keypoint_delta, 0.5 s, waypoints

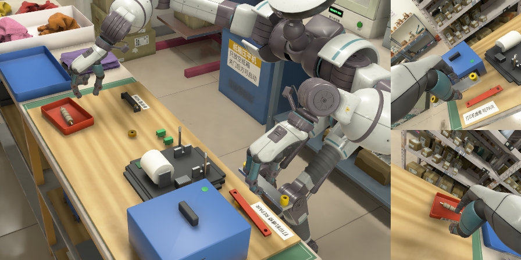R -351 860 1445, -4 100 -2, -90 -5 -43, 21, tips 22 29 153, 22 87 155, 9 54 91. L 195 781 906, 0 100 0, 85 0 53, 25, tips 21 -35 156, 31 -81 157, 4 -81 157. Base. Camera 1815, 2 57 82, 100 -3 0

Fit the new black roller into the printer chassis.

R643520575496500499504501502t500500500i500500500m500501501 L500499500487500492513500508t500462488i499517495m502518493
